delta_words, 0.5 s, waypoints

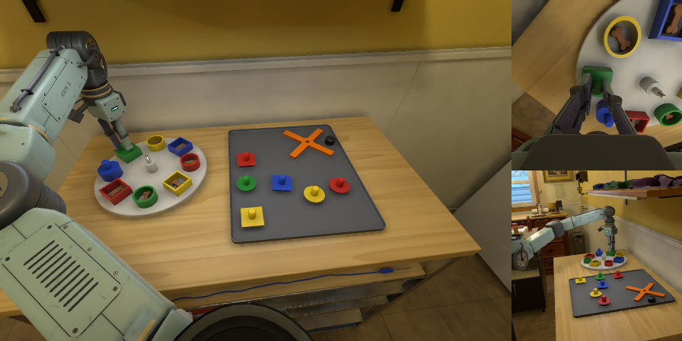R -377 410 516, 0 100 0, 87 0 -50, 17. Base. Head -7 45. Camera 1348, 0 71 70, 100 0 0

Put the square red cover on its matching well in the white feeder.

R right 4 up 24 tipaway 0 open 17 B500500500
